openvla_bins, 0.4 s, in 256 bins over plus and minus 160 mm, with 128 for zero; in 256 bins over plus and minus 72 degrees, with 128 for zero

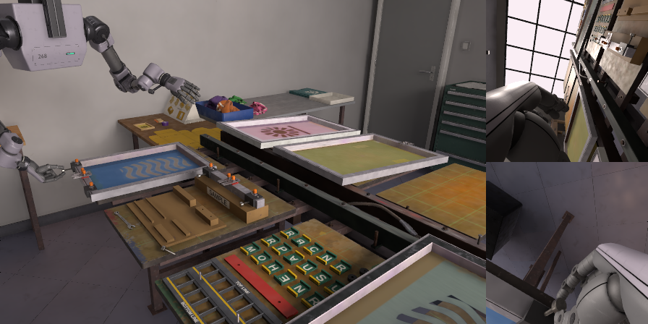R -815 39 1700, 84 -21 50, -3 90 42, 3, tips 13 34 124, 21 59 125, 5 44 63, -12 41 57, -28 39 51. L -252 -287 1792, 65 62 44, -52 -6 85, 96, tips 15 12 123, 26 -105 124, 5 -106 125, -16 -106 122, -40 -102 103. Base. Camera 668, 0 -93 -36

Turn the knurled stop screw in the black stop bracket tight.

128 126 127 198 111 171 0 128 128 128 128 128 128 128 128 128 128 130 126 128 129 127 128 128 128 128 128 128 255 128 128 128 128 128 128 128 128 128 128 128 128 128 128 128 128 128 128
